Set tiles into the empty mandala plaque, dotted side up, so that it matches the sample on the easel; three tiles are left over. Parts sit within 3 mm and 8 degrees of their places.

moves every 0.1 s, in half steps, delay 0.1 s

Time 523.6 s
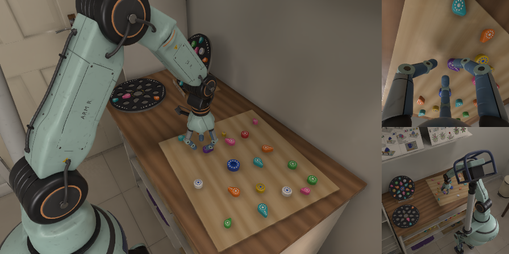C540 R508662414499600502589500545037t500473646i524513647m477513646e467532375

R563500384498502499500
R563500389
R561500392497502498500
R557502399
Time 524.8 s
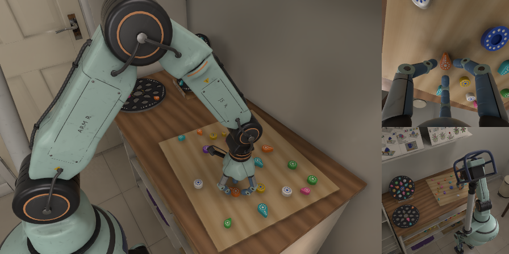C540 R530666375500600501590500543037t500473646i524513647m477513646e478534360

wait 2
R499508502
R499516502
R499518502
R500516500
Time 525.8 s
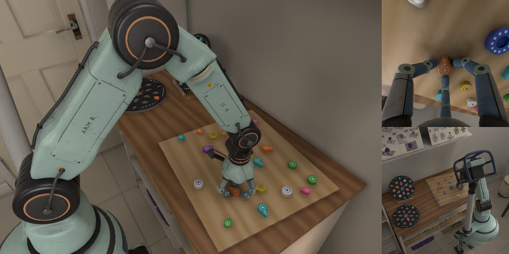C540 R530670375500600501590500543034t500475647i522512647m479512646e481536361

Rt500505500i495497499m504498500
Rt500504499i494497498m505497498
Rt500513494i482490491m517490491
Rt500521489i474485483m526485483
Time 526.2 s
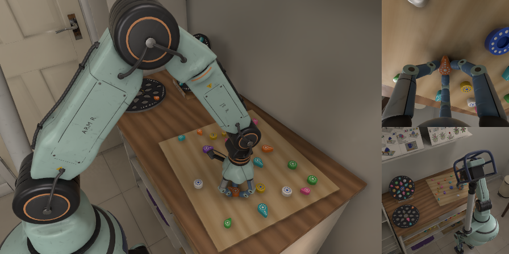C540 R530670375500600501590500543024t500480647i517510646m482511646e481536361

Rt500519490i476486484m524486485
Ri477487485m522487486
Rt500518491i478487486
hold
R500498500i477486485
hold
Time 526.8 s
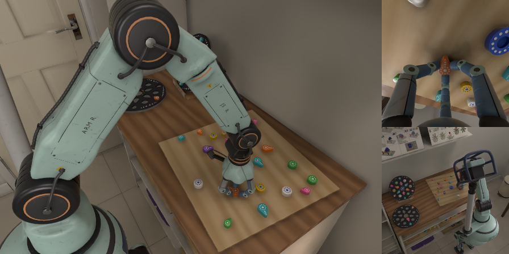C540 R530670375500600501590500543021t500481646i516509646m484510645e481536361

R500496500t500519490m523487485
R500492500
R500490500i476485484m524486485
R500484500
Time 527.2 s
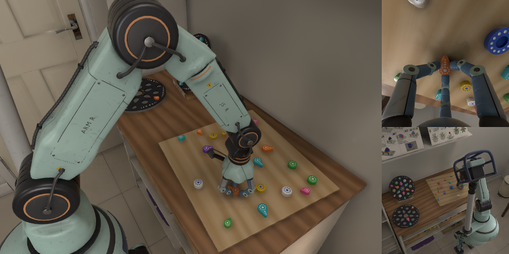C540 R530669375500600501590500543021t500481646i516509646m484510645e480536361

R499478502t500520489i475485483m525485484
R493474508499496502500t500521489i474485482m525485483
R484472521499490502500
R466478547500478500500t500521488i473484481m526485482
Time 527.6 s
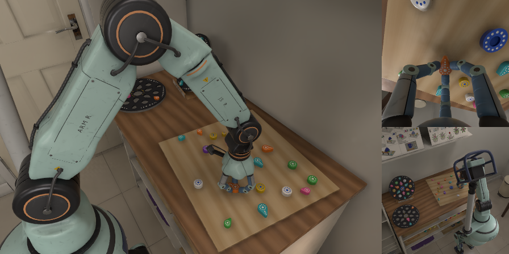C540 R529665376500600500590500544021t500481646i516509646m484509645e478533360

R447488573500466500500
R432496595500458500500
R424500606500452500500t500522488i473483480m526484482
R421500611500450500500t500522487i472483479m527484480
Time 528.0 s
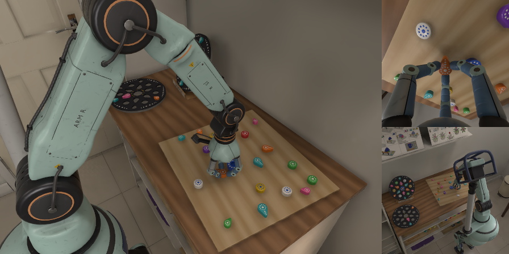C540 R519662390500600500577500563021t500481645i516509646m484510645e471530365

R420500613502448501500
R418500612501448503500
R422500610501450503500t500523487i471482478m528483480
R420500613502448501500t500524486i470482477m529482479
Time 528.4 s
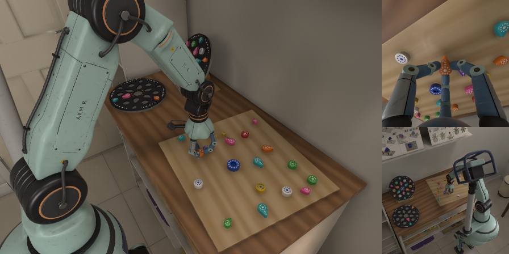C540 R499662417500600499544501590021t500481645i516509645m484510645e462531378

R420500613502448501500i469481476m529482478
R421500611502448501500
R421502611502450501500
R421500611501450503500
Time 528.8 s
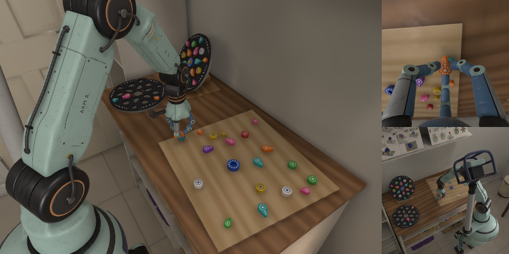C540 R481662442501600499506501600021t500481645i516509645m484509645e456535390

R421500611501448503500
R420500613502448501500
R421500611503450502500
R422500610503450502500
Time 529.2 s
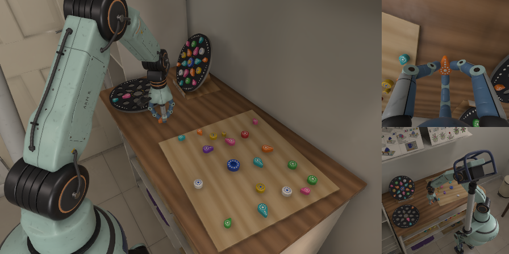C540 R466662463500600499472501596021t500481645i516509645m484509645e450541400

R421500611502448501500
R421502611502450501500
R421502611502450501500
R425500607502452501500
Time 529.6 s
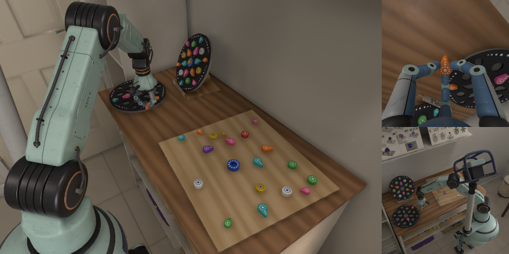C540 R446662490500600499435500576021t500481645i516509645m484509645e439558417

R430502598502454501500
R445510577502464501500
R464516551502476501500
R483516525
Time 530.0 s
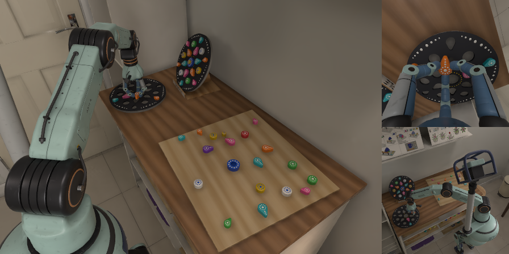C540 R433663509499600499415500553021t500481645i516509645m484509645e431576427

R495514509
R500508504503500499500
hold
hold
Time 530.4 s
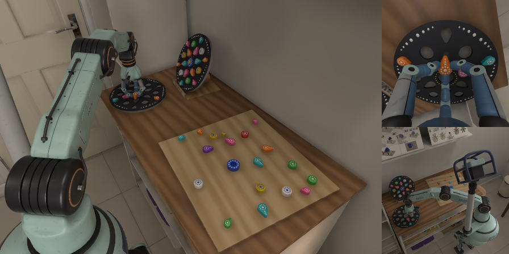C540 R431666511500600500413500550021t500481645i516509645m484509645e430578428

hold
hold
R499506497499500502500
R497512498498498503500
R497514498
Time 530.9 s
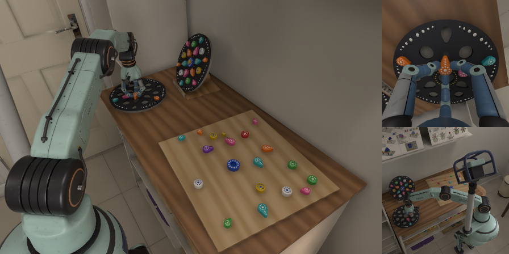C540 R431667511499600499413499550021t500481645i516509645m484509645e430579428

R498514499
R500512500
R500508500
R500506500
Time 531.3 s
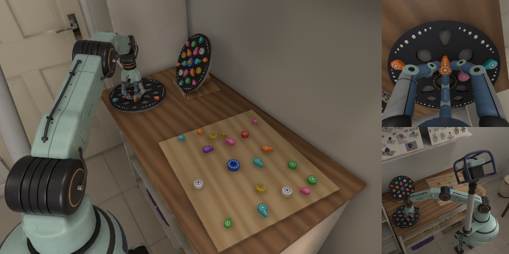C540 R431669511498600499413499549021t500481645i516509645m484509645e430580429

R500504500
hold
R500502500498500499500
hold
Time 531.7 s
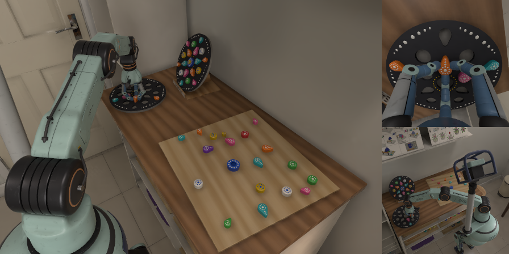C540 R431670511498600499413499549021t500481645i516509645m484509645e430581429

hold
Rt500519490i476485483m523486485
Rt500507497i491494495m508495496
Rt500499500i501500500m499500500
Rt500497500i502502500m497501500
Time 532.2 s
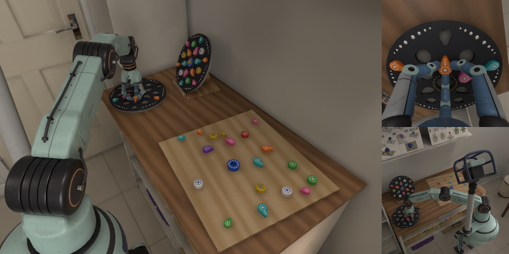C540 R431670511499600498413500549023t500480646i517509646m483510645e430581429

Rt500496500i503502500m497502500
hold
Rm498501500
Rt500498500
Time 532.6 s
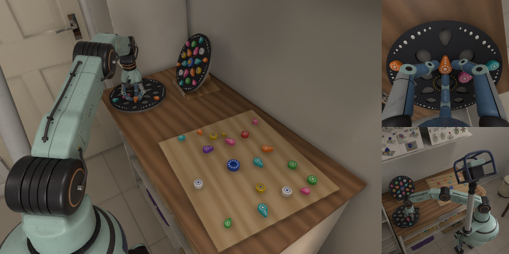C540 R431670511499600498413500549028t500478645i519511646m482511645e430581429

R500500500i501501500m498501500
R500490500t500498500i502501500m498501501
R502480501t500497501i504502500m496502501
R505468496
R513464489t500497501i503502501
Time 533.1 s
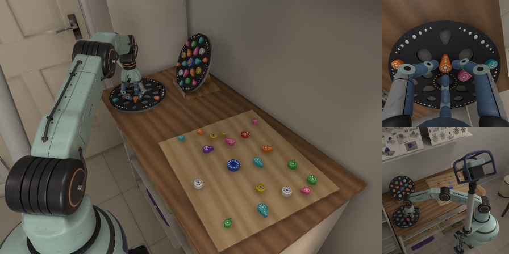C540 R431667511499600498413500549034t500475646i522512646m479512646e430579428

R534472473500502500500m498501501
R560482456500504500500
R583492435500506500500
R600496421500506500500
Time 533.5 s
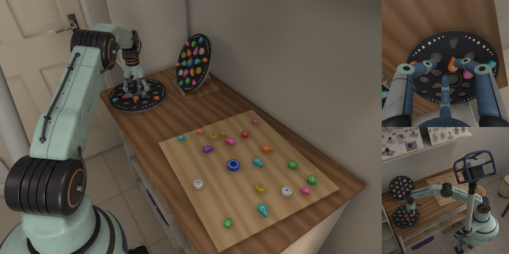C540 R440662503499600499414499551039t500473646i524514647m476514646e438566422

R605498417500506500500
R607500416500508500500
R607500416498508499500
R607500416498506499500
